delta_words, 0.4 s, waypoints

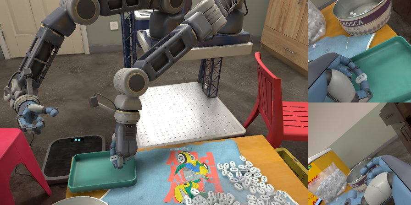R -262 363 496, 95 0 -30, -30 0 -95, 23, tips 14 15 91, 14 64 91, 5 37 62, -9 34 55. L -111 483 477, -39 91 12, -33 -26 91, 6, tips 15 -26 90, 16 -50 91, 6 -38 53, -8 -37 47. Camera 520, 0 53 85, 100 1 0

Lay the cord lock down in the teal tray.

R right 0 open 1t500500500i500500500m500500500r500500500 L down 17 near 1 tipnear 10 cw 11 tipright 10 close 6t501492497i501508496r500500500
